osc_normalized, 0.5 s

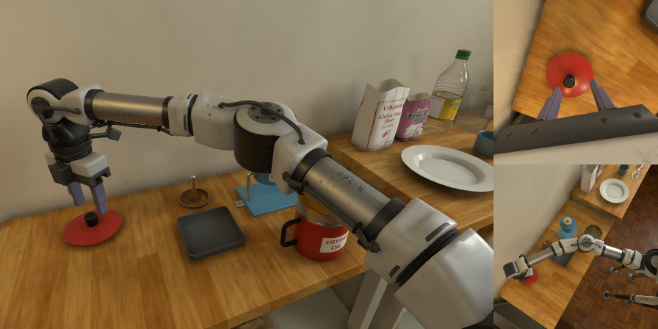R 870 244 80, -1 0 -100, -86 -51 0, 54. Camera 299 270 474, 68 -52 -52, -60 -80 3

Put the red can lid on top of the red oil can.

[0.075, 0.080, -0.041, 0.000, 0.000, 0.000, 0.01]
